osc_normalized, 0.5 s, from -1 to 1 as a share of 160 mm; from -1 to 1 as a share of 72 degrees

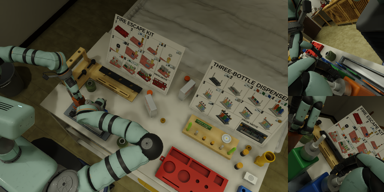R 430 -74 153, 0 0 -100, 97 25 0, 30, tips 13 18 104, 20 60 105, 6 60 105. L 430 74 154, 1 0 -100, 26 97 1, 29, tips 12 -18 105, 20 -59 106, 5 -59 105. Base. Camera 159 -490 1192, 38 24 -89, 54 -84 0

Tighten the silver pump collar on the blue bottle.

[0.001, -0.003, -0.002, 0.000, 0.001, -0.042, 0.53, 0.006, 0.062, -0.010, -0.006, -0.027, 0.001, 0.000, -0.039, -0.004, 0.000, 0.001, -0.003, 0.000, 0.001, -0.042, 0.75, 0.015, -0.148, -0.048, -0.011, 0.074, -0.023, 0.000, 0.067, -0.022, 0.000, 0.000, 0.000]
